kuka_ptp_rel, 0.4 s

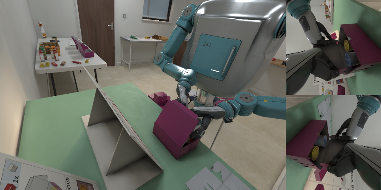R joints 27 13 -75 102 -33 -59 10, 429 43 116, 76 -23 -60, 39 91 15, 0, tips 15 34 123, 18 47 124, 7 45 63. L joints 23 54 -67 119 -30 -34 22, 436 171 117, 78 17 -61, -33 93 -16, 0, tips 14 -35 124, 17 -47 124, 7 -45 63. Torso joints 401. Base. Camera 810 326 465, -55 -66 -51, -80 59 10

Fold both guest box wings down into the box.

R: PTP_REL {A1 -4.33, A2 0.19, A3 -4.01, A4 -7.62, A5 -25.59, A6 4.65, A7 12.18}
R: GRIP(0.2)
R: SET_thumb({thumb_x 0.1, thumb_y 1.4, thumb_z 0.3})
R: SET_index({index_x -0.4, index_y -1.1, index_z 0.1})
L: PTP_REL {A1 -14.15, A2 -5.17, A3 8.47, A4 -8.28, A5 -42.85, A6 4.34, A7 23.39}
